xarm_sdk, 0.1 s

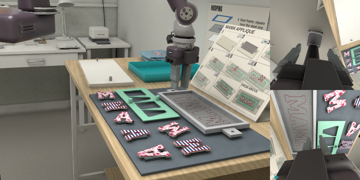R 122 -650 107, 0 1 -100, -75 66 1, 30. L 347 41 329, 0 0 -100, 0 -100 0, 94. Base. Camera -786 -782 386, 91 28 -32, 31 -95 3
right.set_servo_cartesian([122.1, -649.9, 106.6, 179.6, 0.6, -131.2])
right.set_gripper_position(270)
left.set_servo_cartesian([347.3, 40.7, 328.6, -179.9, 0.1, 0.0])
left.set_gripper_position(850)
base.move(0.0, 0.0, 0.0)

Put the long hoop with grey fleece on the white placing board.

right.set_servo_cartesian([116.9, -657.2, 78.4, 179.6, -0.1, -141.2])
left.set_servo_cartesian([347.3, 40.5, 328.6, -179.9, 0.0, 0.0])
